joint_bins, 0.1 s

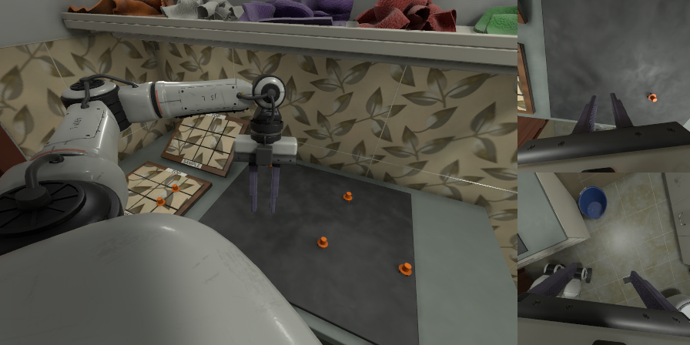R joints 135 61 -117 102 -67 98 -142, 419 -336 220, 0 0 -100, 0 -100 0, 128. L joints 81 84 -79 110 -77 95 78, 343 387 73, -15 -18 -97, 77 -63 0, 32. Torso joints 314. Base. Head 56 38. Camera 118 72 476, 44 65 -62, 83 -56 0

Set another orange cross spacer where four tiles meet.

128 128 128 128 128 128 128 255 129 115 127 126 128 126 145 64 128 128 128 128 128 128
